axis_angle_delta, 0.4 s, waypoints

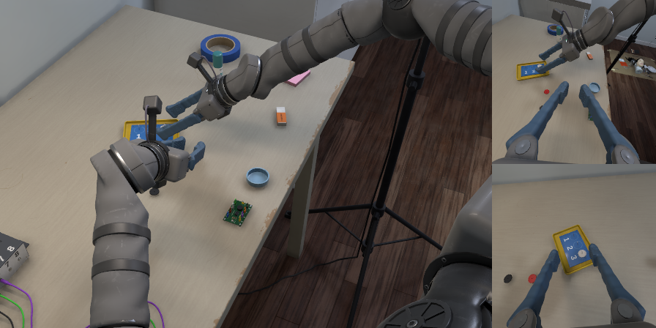R 807 -102 51, 67 40 -63, 53 -85 2, 64. L 617 5 160, 32 -78 -54, -92 -38 0, 24. Camera 34 497 865, 48 -53 -70, -73 -68 2

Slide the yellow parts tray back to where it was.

right position: -1.2 0.7 -0.3; rotation: 0.08 -0.20 -0.98 18.8
left rotation: 0.42 -0.26 -0.87 0.1
